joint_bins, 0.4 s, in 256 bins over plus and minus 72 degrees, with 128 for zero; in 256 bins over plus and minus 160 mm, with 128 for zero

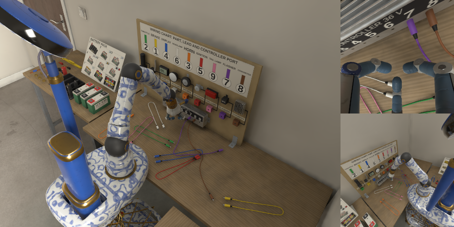R joints -26 32 -24 115 46 19 108, 563 61 83, 36 7 -93, -74 -59 -33, 23, tips 0 -20 133, 17 10 133, -17 9 132. Torso joints 525. Base. Camera -415 -755 1236, 56 50 -66, 67 -74 1

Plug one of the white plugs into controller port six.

153 133 148 114 117 155 66 41 128 128 128 128 128 128 128 128 128 127 128 128 128
